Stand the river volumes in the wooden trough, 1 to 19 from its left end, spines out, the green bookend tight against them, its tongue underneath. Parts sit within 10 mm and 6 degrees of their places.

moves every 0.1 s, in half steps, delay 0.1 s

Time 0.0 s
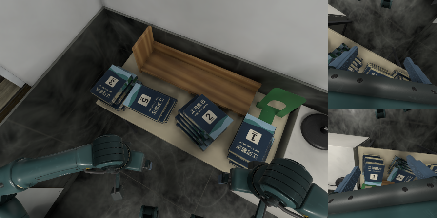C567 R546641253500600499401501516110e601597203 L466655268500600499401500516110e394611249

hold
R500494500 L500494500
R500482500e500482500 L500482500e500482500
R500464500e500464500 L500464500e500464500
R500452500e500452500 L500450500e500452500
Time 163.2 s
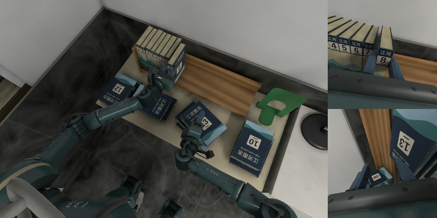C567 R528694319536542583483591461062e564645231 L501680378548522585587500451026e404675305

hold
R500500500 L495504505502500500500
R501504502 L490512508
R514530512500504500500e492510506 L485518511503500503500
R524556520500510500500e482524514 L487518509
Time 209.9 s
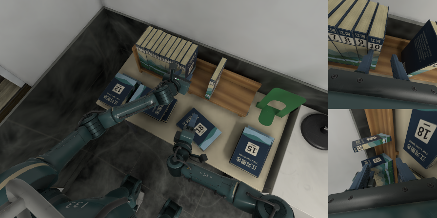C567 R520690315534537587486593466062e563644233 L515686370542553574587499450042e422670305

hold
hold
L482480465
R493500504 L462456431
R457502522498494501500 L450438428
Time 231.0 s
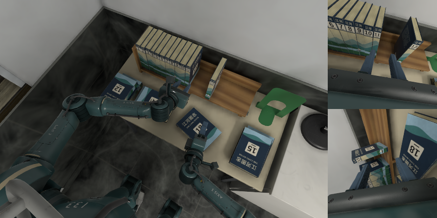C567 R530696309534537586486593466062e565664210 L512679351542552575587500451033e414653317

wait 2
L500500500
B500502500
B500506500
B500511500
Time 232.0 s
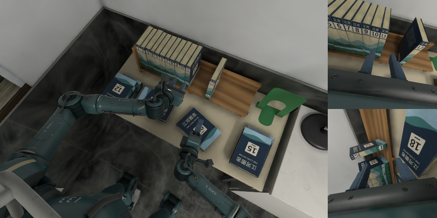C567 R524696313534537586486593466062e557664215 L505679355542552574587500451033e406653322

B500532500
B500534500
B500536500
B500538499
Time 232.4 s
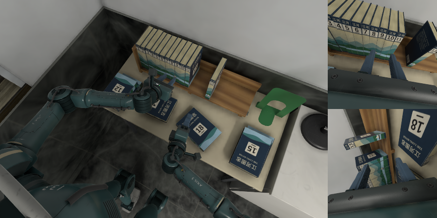C567 R512696320534537586486593466062e545664222 L493679361542552574587500451033e394653329

B500539499
B500539500
B500538500
B500537500
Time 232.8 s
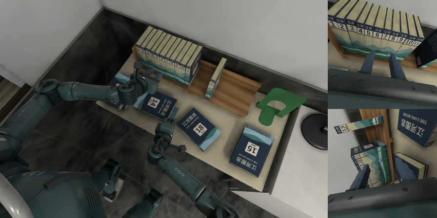C567 R498696328534537586486593466062e530664229 L479679369542552574587500451033e380653337

B500535500
B500533500
B500530500
B500527500
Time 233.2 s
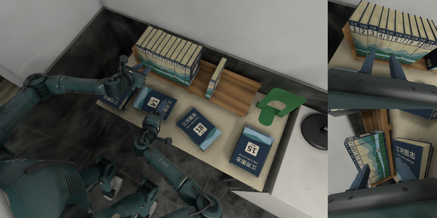C567 R487696334534537586486593466062e521664235 L468679376542552574587500451033e370653342

B500523500
B500518500
B500514500
B500509500
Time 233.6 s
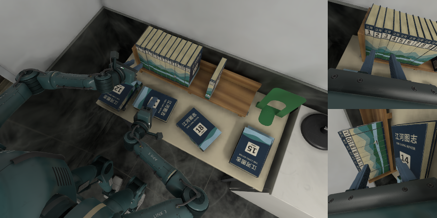C567 R478696339534537586486593466062e512664240 L459679381542552574587500451033e361653347

hold
hold
hold
hold
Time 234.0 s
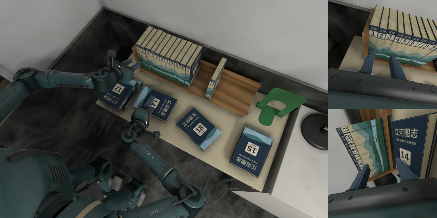C567 R476696340534537586486593466062e510664241 L458679382542552574587500451033e360653348

hold
R455502515498496500500 L518500534
R410506529498490500500 L534500560
R383508537498486501500 L528500552
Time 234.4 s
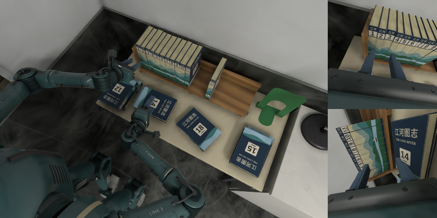C567 R473696341533537586486593465062e509665243 L459679384542552574587500450033e361653348

R385506537496488501500e443524570
R384504535496488501500e438518573
R388504536498488500500e435516568
R388508536498488501500
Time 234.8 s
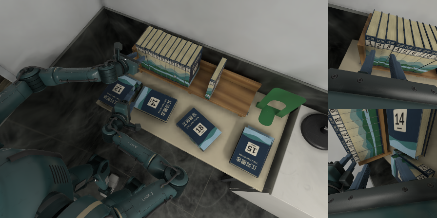C567 R449697348525540588489592462062e497671257 L462678390542552574587500451033e364651348

R385506537496486501500
R386506535496486501500
R395504531498488500500
R433504520498492501500
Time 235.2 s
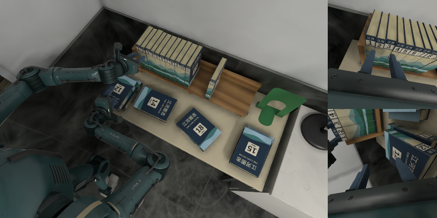C567 R426699356517542589492591459062e481674269 L462679390542552574587500451033e364651348

R473502508
hold
hold
R515528514500492498500e517494496
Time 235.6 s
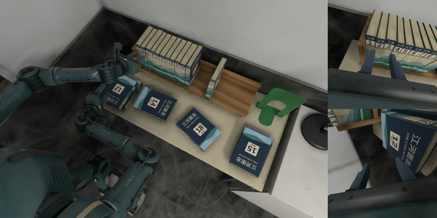C567 R417699358514543589493590458062e475675272 L462679390542552574587500451033e364651348

R526554529502486499500e525494492
R525558525
R510540509500496500500
R500520500
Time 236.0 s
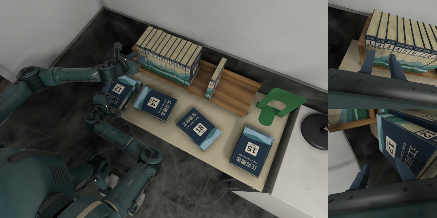C567 R421709363509542590496591458062e477675271 L462679390542552574587500451033e364651348

hold
hold
R493508488
R487506478
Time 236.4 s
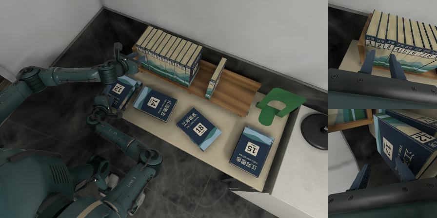C567 R421709362508541591497591459061e477675271 L462679390542552574587500451033e364651348

R489490479
R493472486
R475470475
R450484454
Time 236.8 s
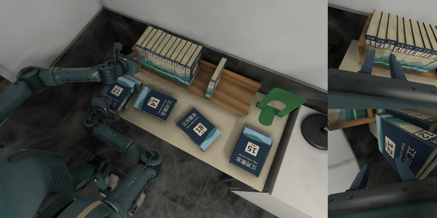C567 R419706359509542590497591458062e478675270 L462679390542552574587500451033e364651348

R435496440e468518498
R440496444
R462496464
hold
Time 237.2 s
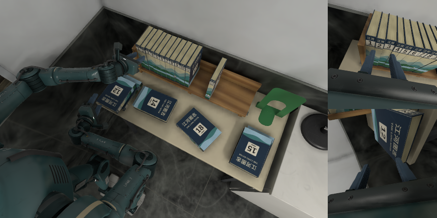C567 R406704347508542590497591458062e471679270 L462678390542552574587500451033e364651348

hold
hold
hold
R500520500513500499500
R500540498525500498500
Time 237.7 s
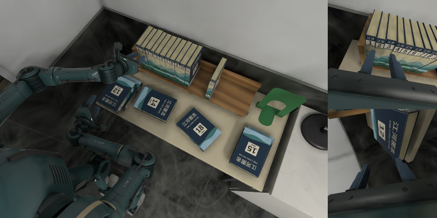C567 R406704347508542590497591458062e471679270 L462679390542552574587500451033e364651348

R500552494530500497500
R498548493530500497500
R498548493532498498500
R497544495529498499500
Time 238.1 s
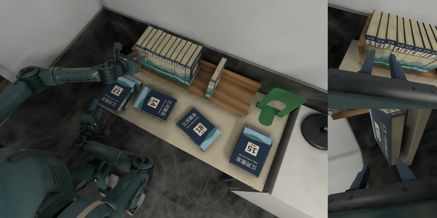C567 R406714346509521597498598479062e467685264 L462679390542552574587500451033e364651348

R501528513516498500500
R501510529506500500500
R504500542
R504502542e488486524
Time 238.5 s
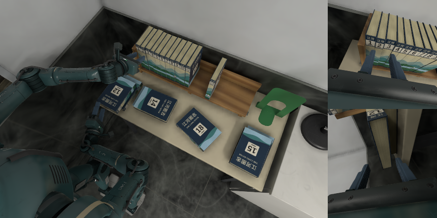C567 R406719349509510599499599490062e463686265 L462679390542552574587500451033e364651348

R506502543
R505502538
R502500523
R500500508
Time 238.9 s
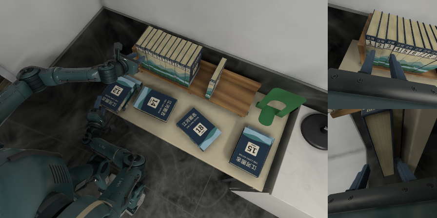C567 R407720358509510599499599490062e461683268 L462679390542552574587500451033e364651348

hold
R500500500500500500460
R500500500500500500460
R500500500500500500460
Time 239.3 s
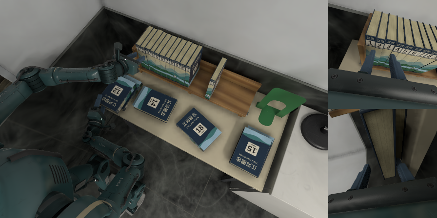C567 R407720358509510599499599490054e461683268 L462679390542552574587500451033e364651348

R500500500500500500460
R500498500500500500460
hold
hold
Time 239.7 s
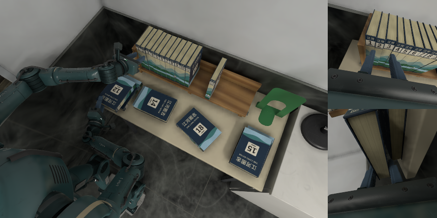C567 R406719358509510599499600490028e461683269 L462678390542552574587500451033e364651348

hold
hold
hold
hold
R504478507
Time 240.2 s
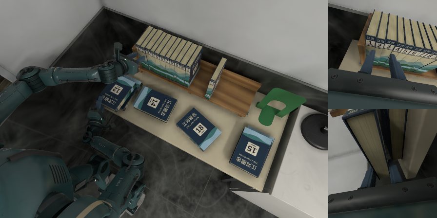C567 R406719358509509599499600491028e461683268 L462679390542552574587500451033e364651348

R512454517498500500500
R528436544508500500500
R547432557520502501500 L500500500500500500528
R570440526518506509500e548478504 L500504502
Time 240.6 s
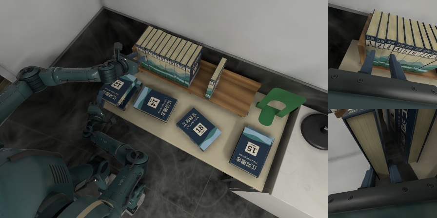C567 R410711364509508599497600492028e464681270 L462679390542552574587500451033e364651348

R586450476512508519500e578488476 L498508501502500499500
R596454448508510525500e592494455 L499510498504500499500
R594456445506510524500e587492448 L499512498
R594456447507510522500e582488444 L498512501502500499500
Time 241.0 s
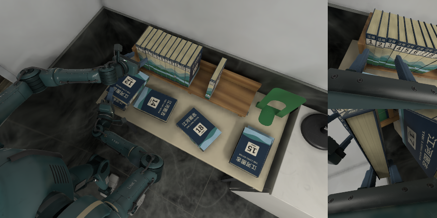C567 R431700358515504599480598499028e483677264 L462681390543550575587501451061e364653347

R596454448509510523500e577484441 L498512501502500499500
R596456446509510523500e574480436 L498510501504502499500
R596456446506510524500e571476433 L498510500504502499500
R594456445506510524500e567472430 L496510501
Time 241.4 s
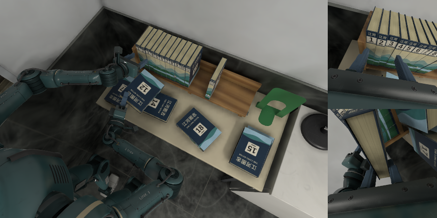C567 R448692349520504598464593504028e495675255 L462683391543548576587501450061e363654347

R594454445507510522500e562466427 L498510500502500499500
R596456446507510522500e557462422 L498510501502500499500
R596456446506510524500e553456421 L498512500505500497500
R591456451508512527500e546454425 L495512495507500498500
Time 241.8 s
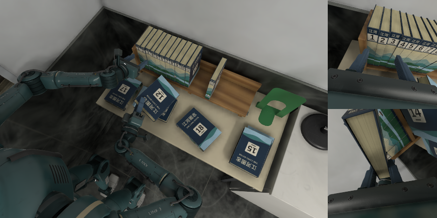C567 R470683336527507596445583509028e511665235 L461685391544546577587501450061e362656347

R585454458508512527500e536454433 L493514486511502497500
R571454471507514531500e525462449 L491514471518502492500
R562452483507516537500e519468466 L487516453528504488500
R546450497510516542500e512478486 L482518433536504487500
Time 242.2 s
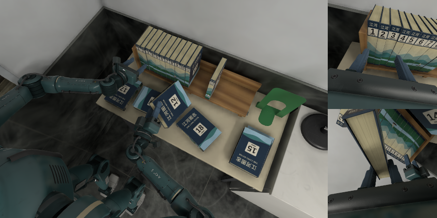C567 R484675330533511594431570516028e516658225 L460688387547536581586503449061e360659345

R537450507511518546500e507484504 L477518420543506484500
R520450518511520548500 L476514409546506481500
R506454526509520548500 L473510402549506479500
R484458537509518548500 L473502396546506481500
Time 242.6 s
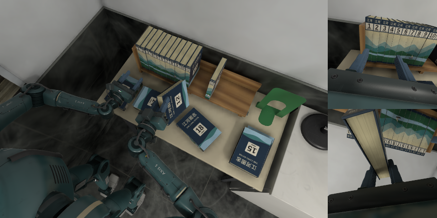C567 R491664333541521589413537532028e518655228 L454691367553500585584509447061e354672338

R467464547509518546500 L473494394544506482500e502534469
R444468560509516546500 L472484392542506482500e505528472
R429474567510516544500 L470478389541506484500e507526473
R421476569508516541500 L472474392539504485500e511524474
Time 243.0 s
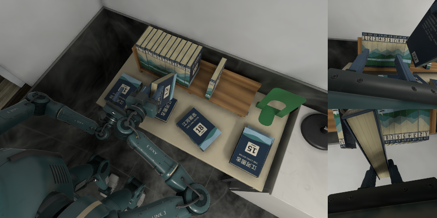C567 R481658345543531585410504544028e510660249 L448689345555469578583514447061e355678332

R422478563507514539500 L476470405537504485500e514518479
R441482547507510531500 L497464446528502488500e518504492
R462486529505508520500 L516460485518502492500
R484494515 L517468506509500496500
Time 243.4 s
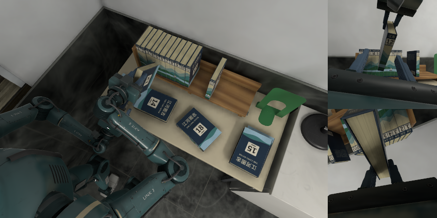C567 R469655354543538582416484551028e499663263 L446683332553451569584517448061e357680329

R495496505
hold
L500500500
R500498498502500500500 L503498503
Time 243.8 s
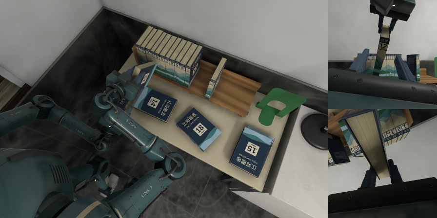C567 R468655356543539582417483552028e496663266 L448680333553449568584518448061e358679330

L516486518500502500500
L530472536498504500500
L534466544
R500498500502500499500 L533470541
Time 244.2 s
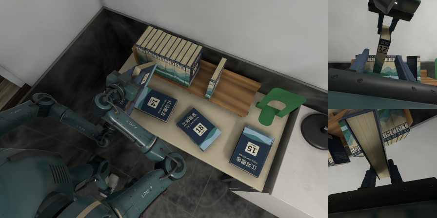C567 R468655355543539582417482552028e496663266 L452676338554449567583517447061e359677332

L530472536
L527474534
L517482521
Le507490506
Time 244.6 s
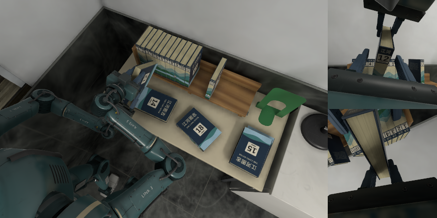C567 R468655356543538582417482552028e496663266 L458670346554449567583517447061e363673335

R498496500502500500500
L500500500500500500460
L500500500500500500460
L498500500500500500460
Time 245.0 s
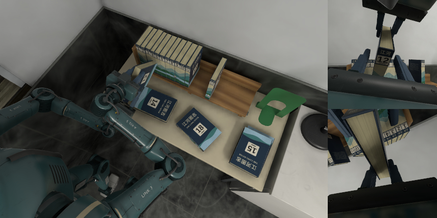C567 R468655356543538582417482552028e496663266 L458670346554449567583517447052e363672335

L499500498500500500460
L500500500500500500461
hold
hold
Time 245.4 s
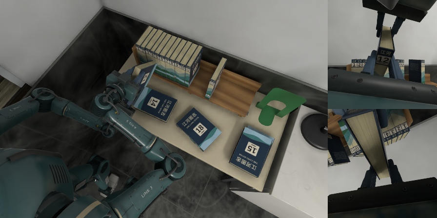C567 R468655356543538582417482552028e496663266 L458670346554449567583517447028e363672335

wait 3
R500500500500500500512
hold
hold
R499502498
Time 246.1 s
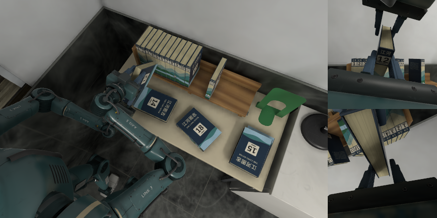C567 R468654356543538582417482552039e496663266 L458671346554451568583517446027e363673335

R493496486500500500522
R484486467
R475478450e504496501
R471476445
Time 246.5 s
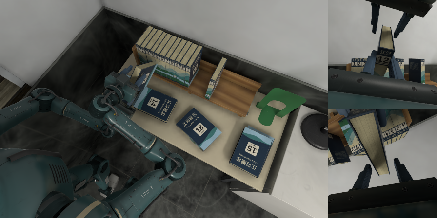C567 R465653351543538582417482552061e496663266 L458671346554450568583517446027e363673335

R500486452494496490500 L496498501498498500500
R551504463486486472500 L489500503491498502500
R594518470482480458500e585466408 L483502504487498503500
R608524474480478456500e588458390 L482502506484498504500
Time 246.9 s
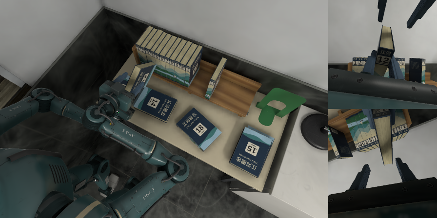C567 R470651342542537583412496547062e506660256 L457671347554455571583516446027e360673336

R605522475480478456500e571454390 L482502506484496504500
R605522475478478455500e559452389 L482502508484496504500
R605522475478478455500e548448391 L482502506484496504500
R605524475480478456500 L482502506484498504500
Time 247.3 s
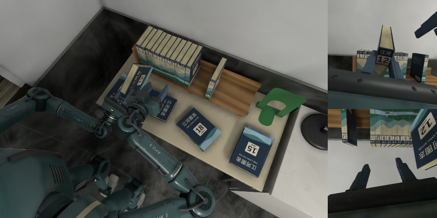C567 R492656337541536584410531531062e519650233 L453672348554468577584512447027e356673336

R599526476481478454500 L484500504484498504500
R586532476479478453500 L493496504484496504500
R563542481478478455500 L506486501483496504500
R534556486478478455500 L525474500480496505500
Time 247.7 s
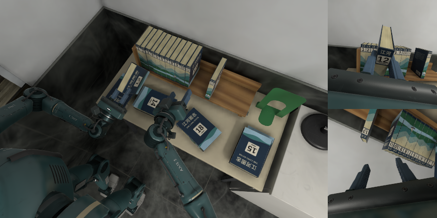C567 R510661333539535585420559513062e522643220 L450673349554480582584510447027e354673337

R509570490479476453500 L538464495480496505500
R491578487479476453500 L548460491480496505500
R484582482479478453500 L547464487478496507500
R482582475479478453500 L543470484476496506500e563488489
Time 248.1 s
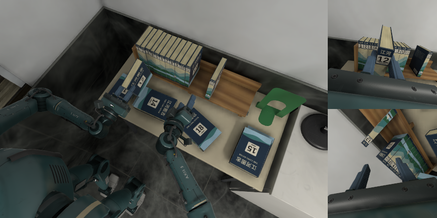C567 R513677330536536586448584487062e521645214 L459666348552499586586505449027e366672335

R483582469479478453500 L540476479476496506500
R485582463479478453500e497508489 L539480477476496506500
R487566470484482465500 L530484481482498506500
R494530484492490482500
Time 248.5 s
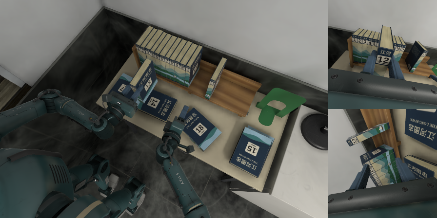C567 R510693324535536586478593470062e521647213 L466663344549517586587501451027e376670332

L502496499500500498500
hold
R500500500
B500499500
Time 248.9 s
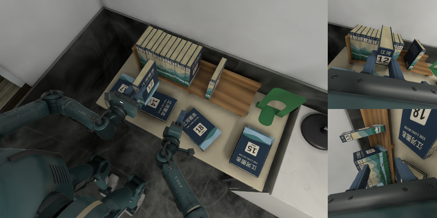C567 R509696322534537587487593466062e520647212 L468662343548521585587500451027e378670331

B500495500
B500491500
L500498498 B500486500
B500481500
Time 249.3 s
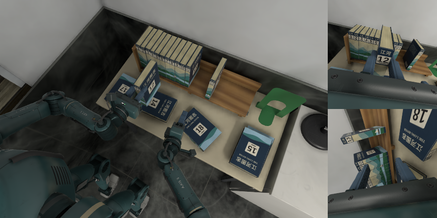C567 R512696320534537587487593466062e523647210 L471662341548521585587500451027e381670330

B500476500
B500472500
B500469499
B500467499
